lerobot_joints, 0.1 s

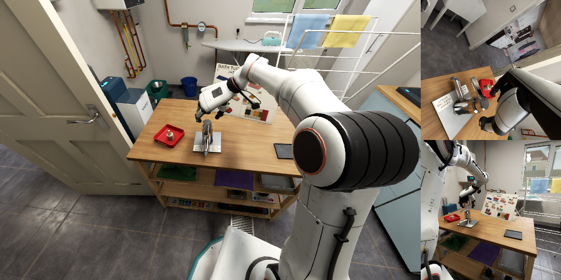R joints -28 21 84 21 86 -151, 527 424 178, 26 28 -92, -68 73 3, 43, tips 21 22 177, 22 111 178, 9 61 105, -14 57 91, -31 56 82. Torso joints 432. Base. Camera 14 190 647, 61 27 -74, 40 -92 0
{"j1.pos": -27.7, "j2.pos": 20.8, "j3.pos": 83.7, "j4.pos": 21.2, "j5.pos": 85.5, "j6.pos": -150.6, "grip.pos": 32, "thumb_x.pos": 21.0, "thumb_y.pos": 21.5, "thumb_z.pos": 176.6, "index_x.pos": 21.5, "index_y.pos": 110.9, "index_z.pos": 177.7, "middle_x.pos": 9.1, "middle_y.pos": 61.4, "middle_z.pos": 105.0, "ring_x.pos": -14.0, "ring_y.pos": 57.5, "ring_z.pos": 90.5, "little_x.pos": -31.0, "little_y.pos": 56.4, "little_z.pos": 82.3, "t1.pos": 432.1, "forward.pos": 0.0, "left.pos": 0.0, "turn_left.pos": 0.0}

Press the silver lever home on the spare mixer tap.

{"j1.pos": -24.9, "j2.pos": 21.8, "j3.pos": 80.8, "j4.pos": 19.1, "j5.pos": 89.7, "j6.pos": -152.7, "grip.pos": 31, "thumb_x.pos": 21.4, "thumb_y.pos": 21.6, "thumb_z.pos": 176.9, "index_x.pos": 21.6, "index_y.pos": 111.0, "index_z.pos": 177.7, "middle_x.pos": 9.1, "middle_y.pos": 61.3, "middle_z.pos": 105.3, "ring_x.pos": -14.0, "ring_y.pos": 57.5, "ring_z.pos": 93.5, "little_x.pos": -30.7, "little_y.pos": 56.4, "little_z.pos": 83.1, "t1.pos": 432.0, "forward.pos": 0.0, "left.pos": 0.0, "turn_left.pos": 0.0}
